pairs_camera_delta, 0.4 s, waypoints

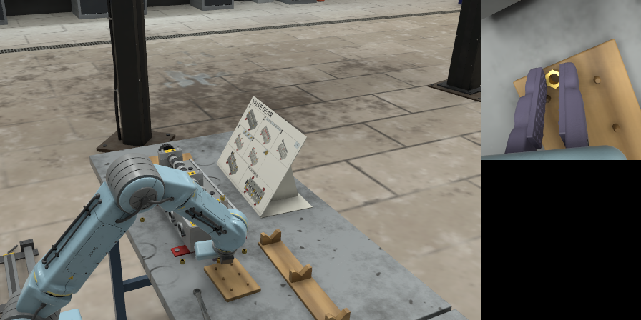R -53 267 1474, -14 50 85, 97 -10 22, 12. Base. Camera 922, 1 -90 -43

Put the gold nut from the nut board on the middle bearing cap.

position x=-12 y=-94 z=-16 rotation rx=+0.3 ry=-13.0 rz=-28.1 grip=-12 | base forward=+0 left=+1 turn_left=+0.0
